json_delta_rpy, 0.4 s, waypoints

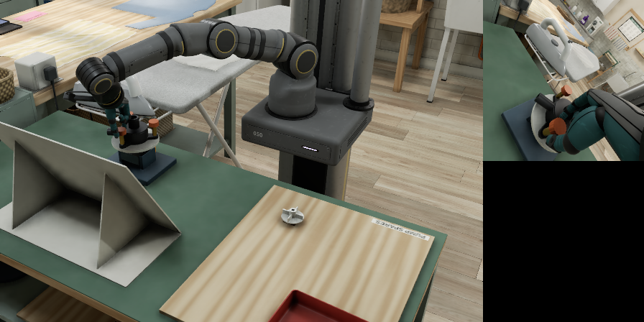R 464 -279 136, 0 0 -100, -97 -25 0, 18, tips 13 18 104, 12 60 105, 5 37 62. Base. Camera 1377 569 811, -74 -41 -53, -49 87 1

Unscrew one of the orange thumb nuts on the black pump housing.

{"arm": {"position": {"x": 0.1, "y": 0.1, "z": 0.5}, "rotation": {"roll": 0.0, "pitch": 0.0, "yaw": 0.5}, "grip": 0.11, "thumb": {"thumb_x": -0.9, "thumb_y": 4.8, "thumb_z": 0.1}, "index": {"index_x": 0.1, "index_y": -6.6, "index_z": 0.1}, "middle": {"middle_x": -0.4, "middle_y": 0.1, "middle_z": -0.4}}, "base": {"forward": 0.1, "left": 0.0, "turn_left": 0.0}}
